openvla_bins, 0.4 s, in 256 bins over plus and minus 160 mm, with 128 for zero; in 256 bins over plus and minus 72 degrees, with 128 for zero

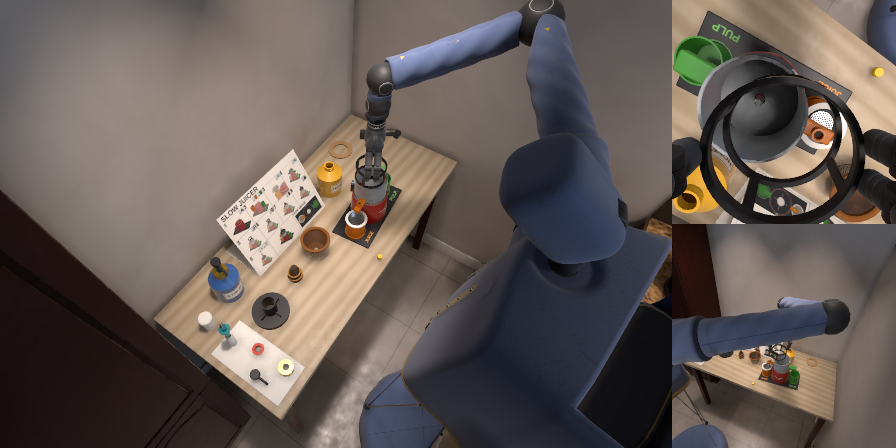R 129 -217 1446, 0 57 82, -6 82 -57, 108, tips 0 -68 177, 15 63 178, -15 63 178. Base. Camera 1418, 0 -56 -83

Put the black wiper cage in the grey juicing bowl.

134 120 156 128 128 128 156 128 128 128 128 128 128 128 128 128 128 128 128
